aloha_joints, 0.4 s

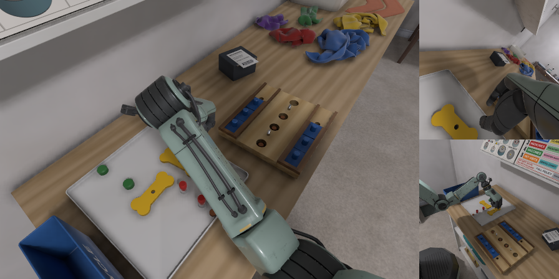R joints 3 27 92 -32 -98 52, 687 -132 100, 1 0 -100, 41 -91 0, 15, tips 20 32 149, 21 79 150, 8 53 90, -14 48 79. Torso joints 609. Base. Camera 362 101 573, 47 -42 -78, -69 -72 -3
[0.054, 0.475, 1.598, -0.565, -1.707, 0.910, 0.13, 0.020, 0.032, 0.149, 0.021, 0.079, 0.150, 0.008, 0.053, 0.090, -0.014, 0.048, 0.079, 0.609, 0.000, 0.000, 0.000]

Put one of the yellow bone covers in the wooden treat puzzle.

[-0.050, 0.537, 1.433, -0.636, -1.760, 1.162, 0.13, 0.020, 0.032, 0.149, 0.021, 0.080, 0.150, 0.008, 0.053, 0.089, -0.014, 0.048, 0.080, 0.609, 0.000, 0.000, 0.000]
